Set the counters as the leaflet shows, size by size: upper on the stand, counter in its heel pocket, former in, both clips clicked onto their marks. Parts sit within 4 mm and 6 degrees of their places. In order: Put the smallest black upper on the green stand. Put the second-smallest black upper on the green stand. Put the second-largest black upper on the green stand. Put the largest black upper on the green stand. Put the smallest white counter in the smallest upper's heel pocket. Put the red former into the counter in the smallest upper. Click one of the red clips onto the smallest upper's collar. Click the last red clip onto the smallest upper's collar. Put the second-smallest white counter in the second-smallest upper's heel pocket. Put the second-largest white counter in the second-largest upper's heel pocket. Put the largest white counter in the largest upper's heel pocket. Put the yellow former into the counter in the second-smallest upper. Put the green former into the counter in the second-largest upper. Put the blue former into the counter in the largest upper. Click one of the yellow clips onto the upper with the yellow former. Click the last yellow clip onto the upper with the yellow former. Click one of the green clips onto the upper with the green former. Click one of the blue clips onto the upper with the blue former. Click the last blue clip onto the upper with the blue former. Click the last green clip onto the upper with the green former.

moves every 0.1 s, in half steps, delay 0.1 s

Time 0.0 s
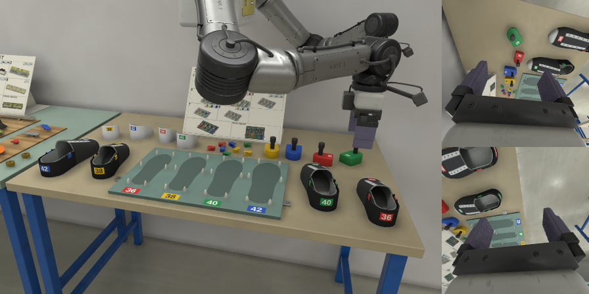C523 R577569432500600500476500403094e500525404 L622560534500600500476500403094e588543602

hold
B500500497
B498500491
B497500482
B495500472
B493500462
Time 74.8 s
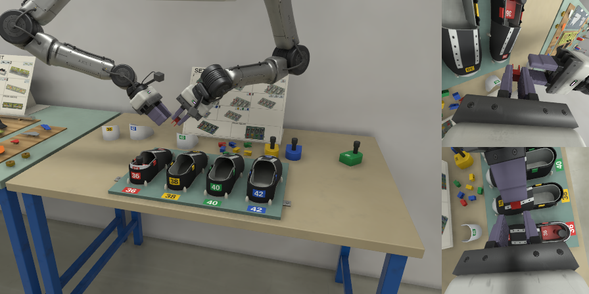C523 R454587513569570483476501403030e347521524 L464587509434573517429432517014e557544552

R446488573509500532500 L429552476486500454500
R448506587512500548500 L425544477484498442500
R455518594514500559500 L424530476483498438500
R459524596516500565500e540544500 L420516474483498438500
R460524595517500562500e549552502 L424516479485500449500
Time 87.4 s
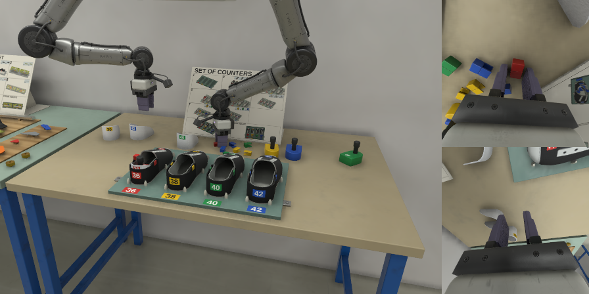C523 R430591557500600500475500403030e352530539 L500631569500600499478501598030e566541547

L500500500
hold
hold
hold
L500498500
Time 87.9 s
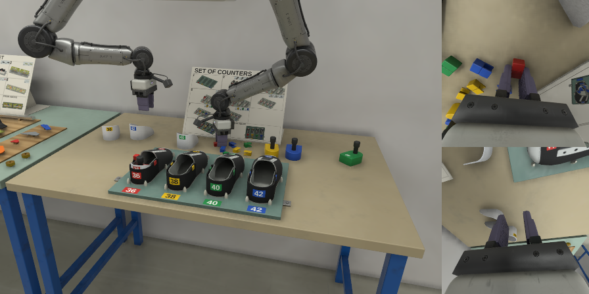C523 R430591556500600500475500403030e352531539 L500631568500600499478501598017e566541547

L500490500
L500480500
L500470500
L500462500
L500462500
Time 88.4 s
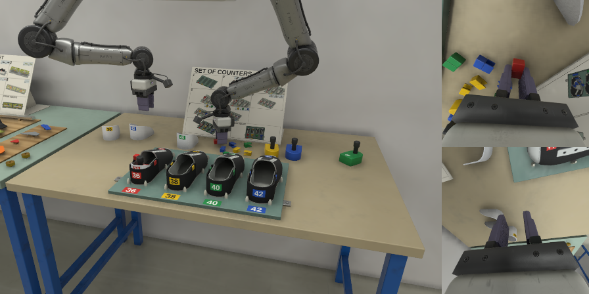C523 R430591556500600500475500403030e352530539 L500628568500600499478501598017e568540548

L500468500
L500480500
hold
hold
hold
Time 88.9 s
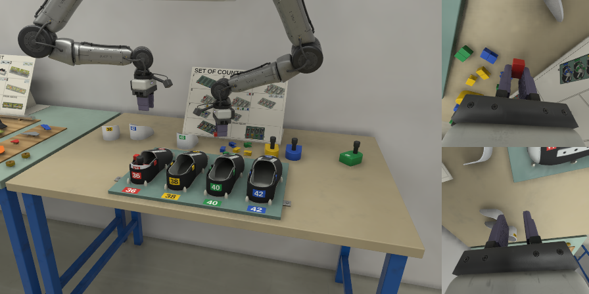C523 R430591556500600500475500403030e352530539 L500621568500600499478501598017e571538548

R505488475506512498497 L483488475501502504500
R509474452513528497500 L466476448499506511500
R512468437519544491500 L451468421497512518500
R516470442525554486500 L444462416497516524500e506508439
R516472452525560483500 L438458416497520534500e511504427
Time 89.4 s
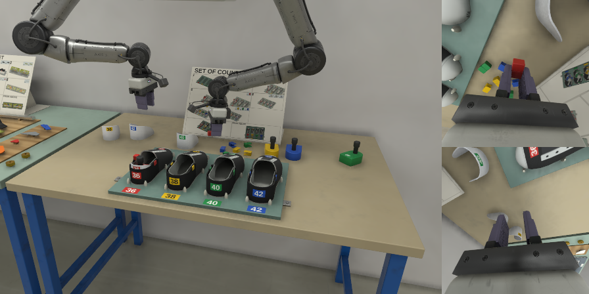C523 R433586546508599513449515415027e349527536 L491614555488599499486500599017e572540539

R515476456523562480500 L438458413497524542500e516498420
R517480462522562476500 L438458416498528549500e518492411
R516482463520560475500 L437456417500530552500
R514482461516560473500 L438454416505530551500
R514482459512562471500 L440454417507528544500
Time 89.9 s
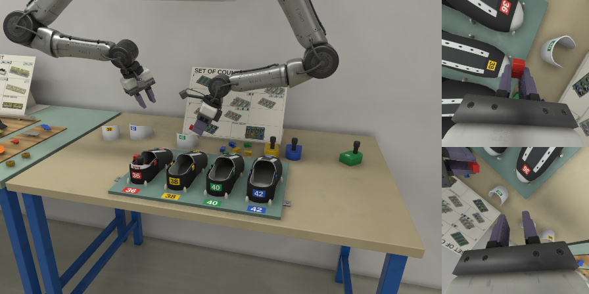C523 R437580535537591519419542459027e342522542 L475603532449586506511500599017e575538516

R517480456509562471500e479482537 L440456417507522536500
R519480452506560471500 L444458419506516529500
R524480439502560469500 L454464429506510519500
R530486434499560469500 L467474446503506510500
R538502440498548476500 L479486473502504506500
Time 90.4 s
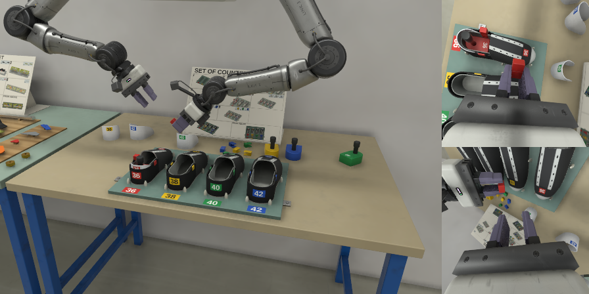C523 R442575522563578498422563503027e339519550 L463594514433572517524499597017e572535495

R546520452496534483500
R549532468
R542536485497506497500
R523524493
L500500500
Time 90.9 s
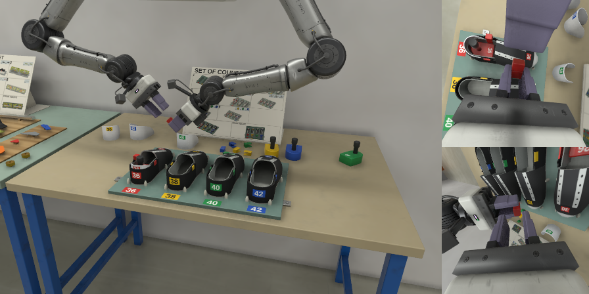C523 R454582513569570483432571517027e349530554 L462592512432571518525499597017e570534490

hold
hold
hold
R510514497502500499500
R519528494
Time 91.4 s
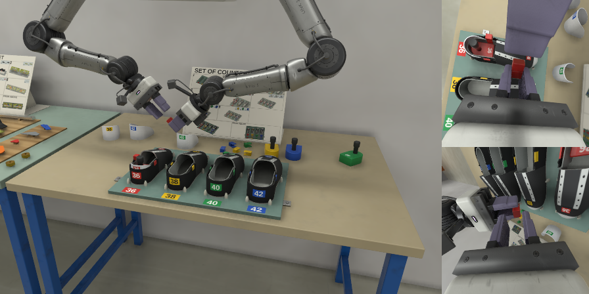C523 R454582513569570483432571517027e349530554 L462592512432571518525499597017e570534490

R526532493502500499500
R523524496
R513514497
hold
hold
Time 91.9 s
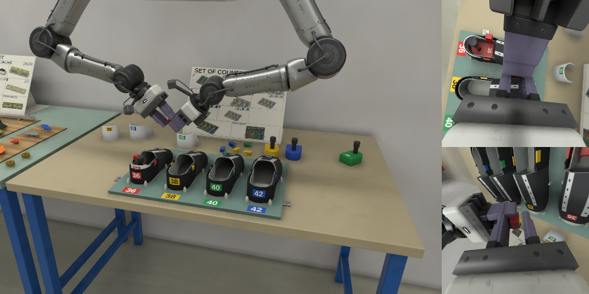C523 R459588512569570483432571518027e355535552 L462593512432571518525499597017e570534490

R500500500500500500473
R500500500
hold
hold
hold
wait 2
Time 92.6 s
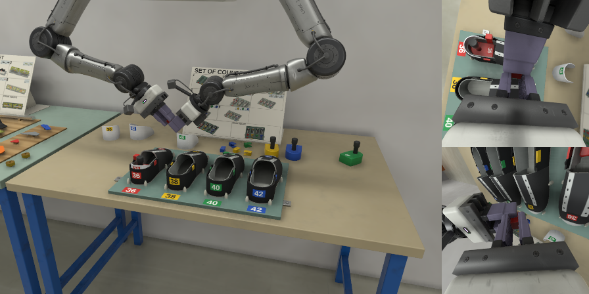C523 R459588512570570483432572518014e355535552 L462593512432571518525499597017e570534490

hold
L502500499500500500513
hold
hold
L500498500
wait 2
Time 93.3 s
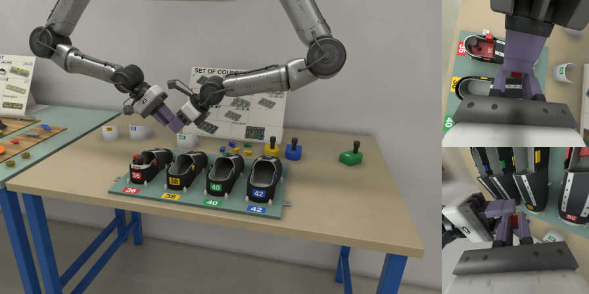C523 R458588512569570484432571518014e355535552 L462593512432571518525499597030e570534490

hold
hold
R486486502501500502500e485488497 L513486497
R473476502501500504500e473478497 L528472492
R465486487503500513500 L535466488499500498500
R468508472505500522500 L538468489498500494500
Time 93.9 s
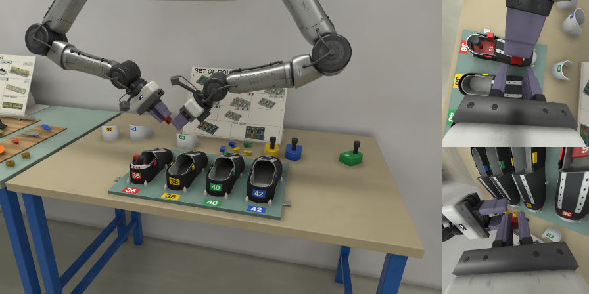C523 R455585512568572484431570518014e352532552 L465589511432571518525499597030e573531490

R473530457510500539500 L557476483495500478500
R480542452513498555500 L574488479489500459500
R485546452515498564500 L580504476484500445500
R485550458516500565500e568532420 L574516476482500436500
R483558462515500561500 L570524477481500432500
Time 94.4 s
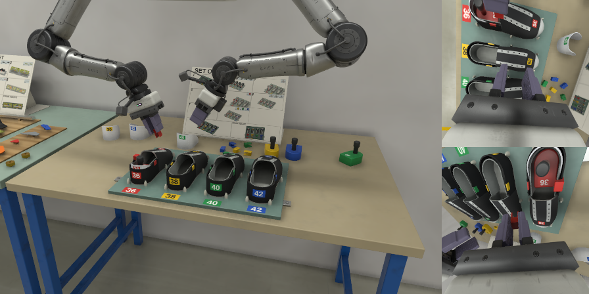C523 R448596500526596494407527523014e363538536 L484586506463592509524500597030e579525486

R486564462513498552500 L573524477482500436500e470512481
R492558475507500533500 L568524478487498451500e484502485
R498546489503500516500 L557522483491498468500
R497528500 L530514492496500483500
L511506498
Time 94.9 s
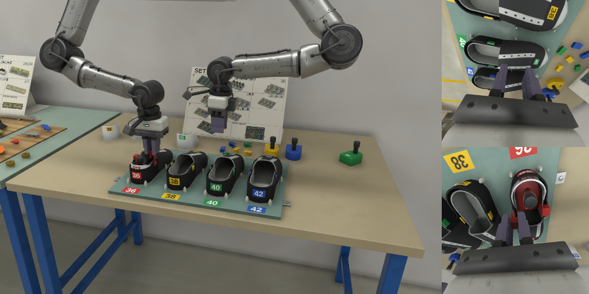C523 R446609495500600500403500524014e374542527 L499591501500600500524500597030e577525484

R500500500500500500500
hold
hold
hold
R501504502
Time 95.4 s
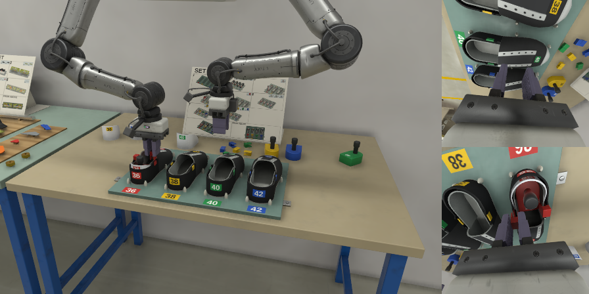C523 R446609495500600500403500524014e375542527 L499591501501600500524500597030e576525484

R504508505
R504516505
R501520502
R500524500
R500524500497500500500
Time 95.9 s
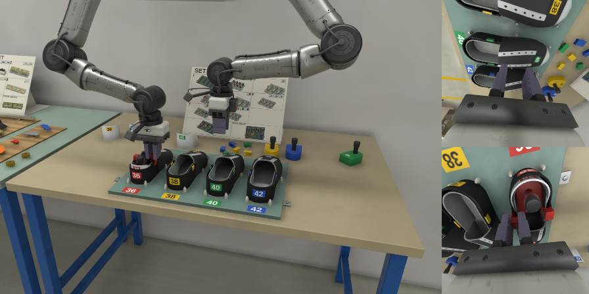C523 R447613495500600500403500524014e376543528 L499591501501600500524500597030e576525484

R500524500
R500524500
R498524501
hold
R500522503
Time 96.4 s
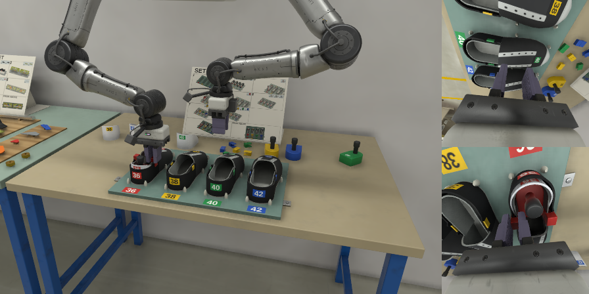C523 R447615495500600499403500524014e377543529 L499592501501600500524500597030e576525484

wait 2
R500514503
R500506503
R500500503
R500496503 L500498500
R498494501
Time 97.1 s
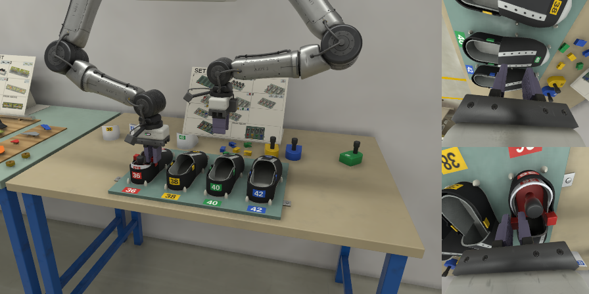C523 R447615495500600499403501524014e377543529 L499591501501600500524500597030e576525484

R499494498
R499496498
R499498498
hold
hold
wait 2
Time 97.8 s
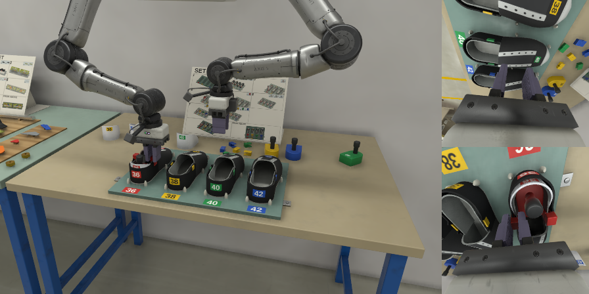C523 R446614495500600499403500524014e376543529 L499591501501600500524500597030e576525484

R500506500e501498492
R500510500e502498493
R500508500
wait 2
R500506500500498500510
R500506500500498500509
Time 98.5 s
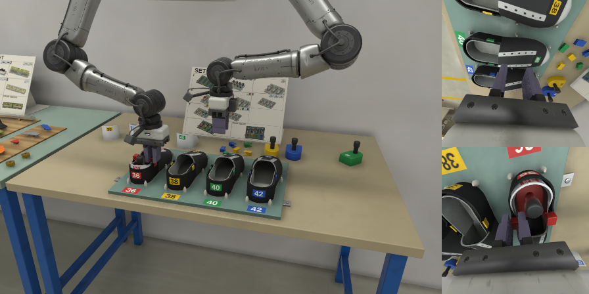C523 R446615495500600499403500524014e376543528 L499591501501600500524500597030e576525484

hold
hold
R500502500500500500500
hold
hold
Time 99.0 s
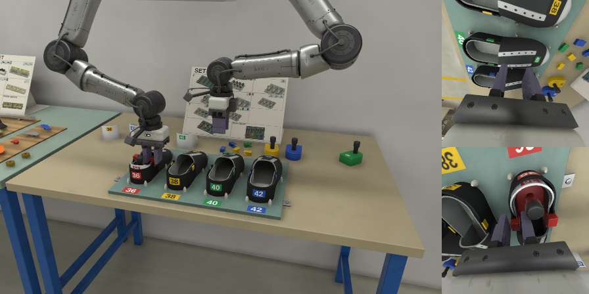C523 R446615495500600499403500523023e376543528 L499591501501600500524500597030e576525484

hold
R500478500
R498456504500498500503
R486446517500492500500
R472450538501482502500
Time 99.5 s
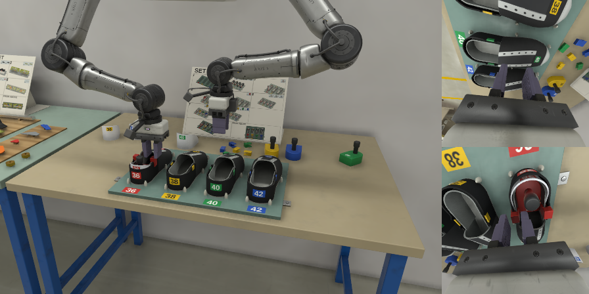C523 R446609496500600499402501522023e375542528 L499591501501600500524500597030e576525484

R455466565501472502500
R443486581500464500500e431470533
R436500592500454500500e428464536
R435504590500444500500e432460532
R441506588502436499500
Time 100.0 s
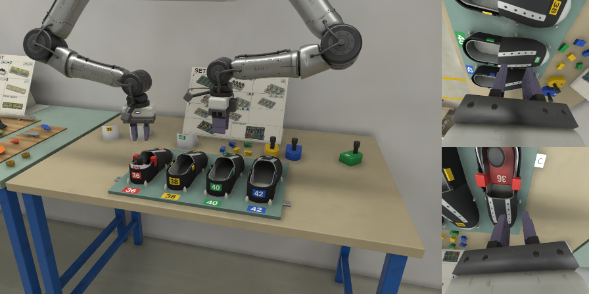C523 R431604516500600499401500485026e356533536 L499591501500600500524500597030e576525484

R443506584503430500500
R445504577501426502500
R448502574500426500500e457460511
R449500573500426500500e460462508
R448500571500426500500e464462510
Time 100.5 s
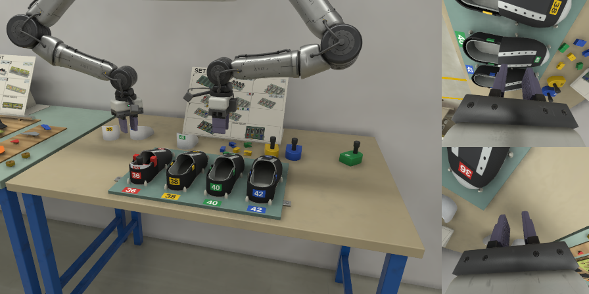C523 R418604535500600500427500432026e345525540 L499591501501600500524500597030e576525484

R448498574500426500500e466462513
R446496578501428502500e467462520
R443494584501430502500e464462550
R441490588500436500500e462456575
R438488593500444500500e464450584
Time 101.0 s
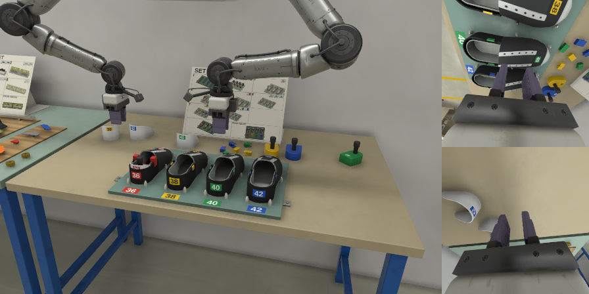C523 R401603558500600500489500401026e333512551 L499591501501600500524500597030e576525484

R437490589500454500500e470448576
R441496582500466500500e477452568
R449504573500476500500e485462556
R467520547500486500500e498488531
R484534519500492500500
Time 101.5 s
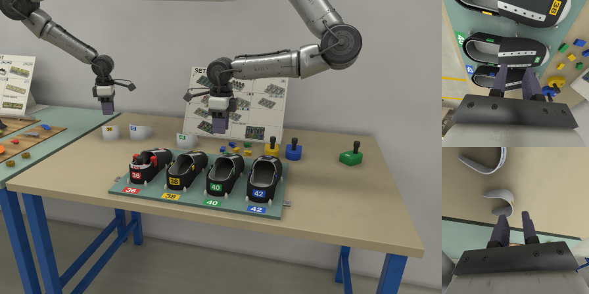C523 R388603576500600500518500402026e328502565 L499591501501600500524500597030e576525484

R498526501
R502510499
hold
hold
hold
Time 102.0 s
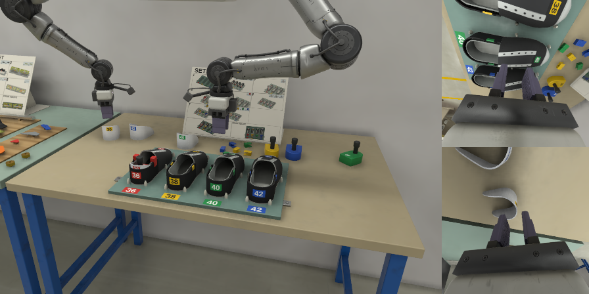C523 R387607577500600500520500402026e329504566 L499591501501600500524500597030e576525484

R498530501
R498558501
R501560502
R501544502
R498524501
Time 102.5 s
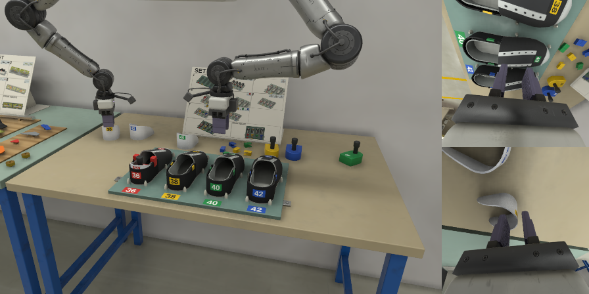C523 R387618578500600500520500402026e333511564 L499591501501600500524500597030e576525484

hold
hold
R500498500501500502474
hold
R502500499
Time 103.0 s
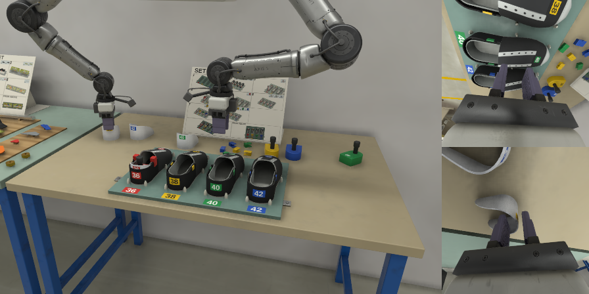C523 R387619578499600501520501402026e334512564 L499591501501600500524500597030e576525484

hold
hold
hold
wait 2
R500498500
R500490500
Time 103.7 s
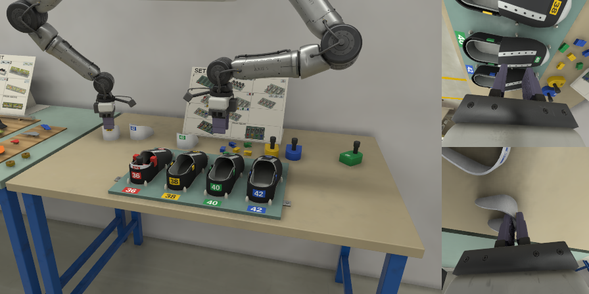C523 R387619578499600501520501402008e334512564 L499591501501600500524500597030e576525484

R500480500
R498470501
R498462501
R500462500
R500468500
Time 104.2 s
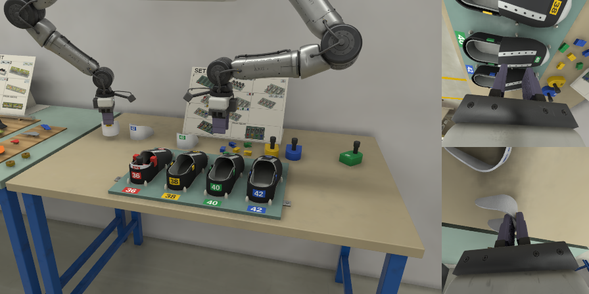C523 R387613578499600501520501402008e331508565 L499591501501600500524500597030e576525484

R500482500
R500492500
hold
hold
R513480481e497496490
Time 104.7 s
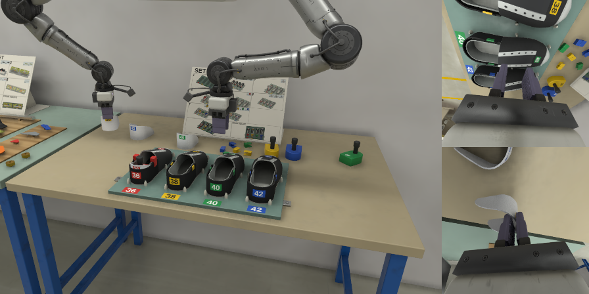C523 R387608578499600501520501402008e330505566 L499591501501600500524500597030e576525484

R529462460500502500500e494496481
R546458437500504500500e499506472
R557466425502506499500e510522462
R563472417502506499500
R563478414503508500500
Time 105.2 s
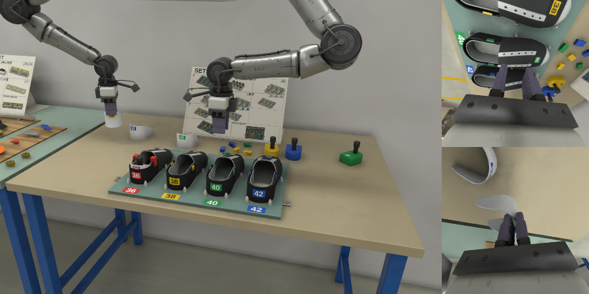C523 R396600566500600501517501402008e330506561 L499591501501600500524500597030e576525484

R563482414501510502500
R563484414503510500500
R563486414503512500500
R562486412503514500500e542540429
R565488413503514500500
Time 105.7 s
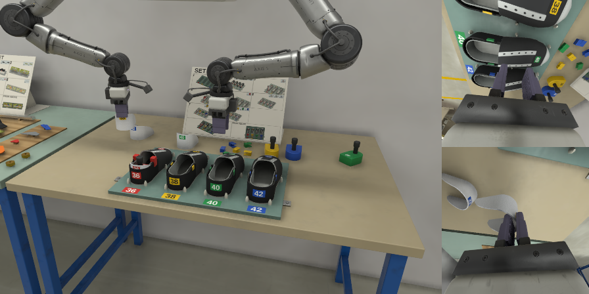C523 R412595544499600503509503400008e338517546 L499591501501600500524500597030e576525484

R563490411504514499500
R563490414504516499500
R563492414503516500500
R565492413503516500500
R565494413504516499500
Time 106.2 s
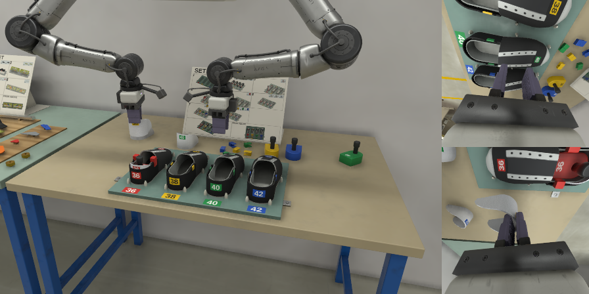C523 R429593521500600507495507400008e351527529 L499591501501600500524500597030e576525484

R563494414504514499500
R563496414502512499500e563514435
R565498413502512499500
R563498411502510499500
R563502414502508499500
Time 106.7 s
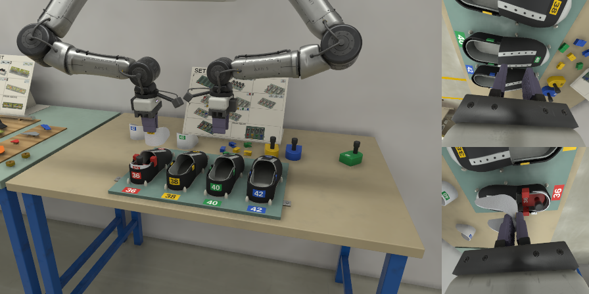C523 R448592496502599510481510402008e371532510 L499591501501600500524500597030e576525484

R563506414502506499500
R560514417502506499500
R555522423
R538534449500502500500
R518540474498502501500
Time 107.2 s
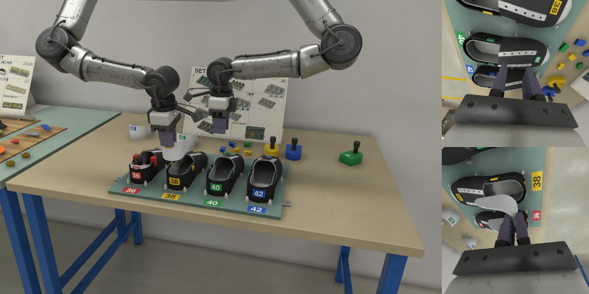C523 R464595475503599512477512404008e390533500 L499591501501600500524500597030e576525484

R503530495
hold
hold
hold
hold
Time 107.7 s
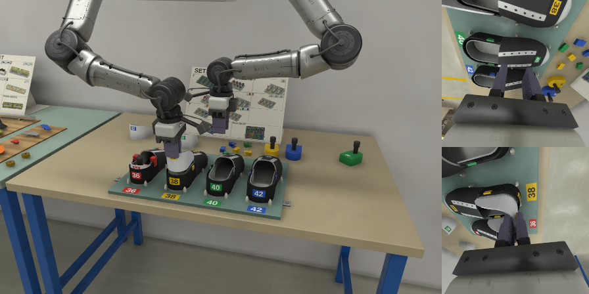C523 R466600473503599511476512404008e392534500 L499591501501600500524500597030e576525484

R500506500502498499500
R500512497
R500512497502498499500
R500510497
R499510496
R499510496
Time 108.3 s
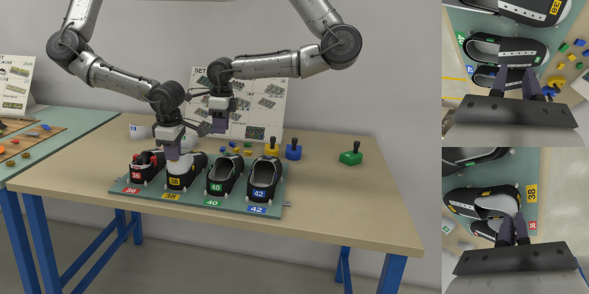C523 R466602473503599512477513403008e393534500 L499591501501600500524500597030e576525484

R500508500
R501508502
R501510504496500501500
R501510504491500502500
hold
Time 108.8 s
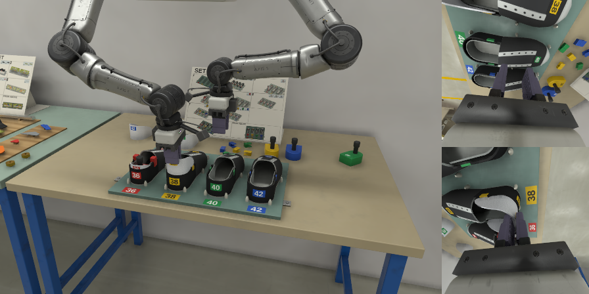C523 R466605473503599511477511403008e394535501 L499591501501600500524500597030e576525484

hold
hold
R501508504494500502500
R502516506487500503500
R502524506487500503500
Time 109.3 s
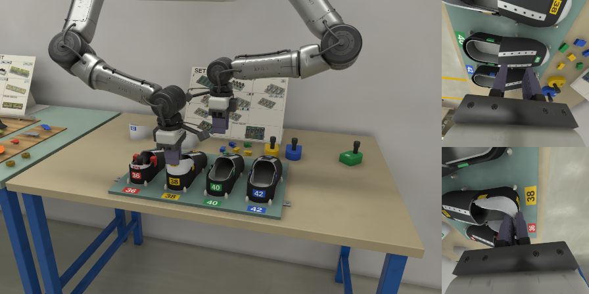C523 R466607474501600506477506403008e394536503 L499591501501600500524500597030e576525484

R501528504491500502500
R501530502
R501528502
R500522500
R498514501
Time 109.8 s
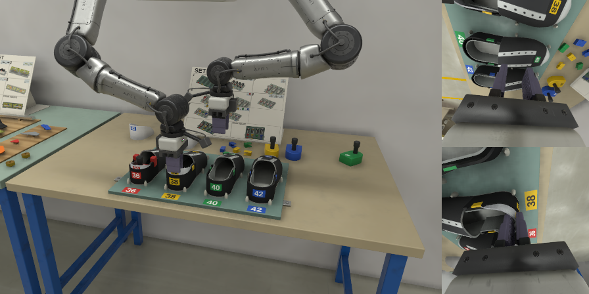C523 R466614475500600500477500403008e396538505 L499591501501600500524500597030e576525484

hold
R500502500
hold
hold
R500502500500500500514
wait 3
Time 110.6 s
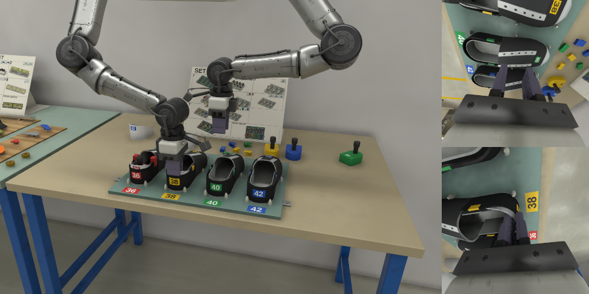C523 R466615475500600501477501403008e397538505 L499591501501600500524500597030e576525484

hold
hold
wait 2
R500482500
R500464500e485488489
R500450500e478484484
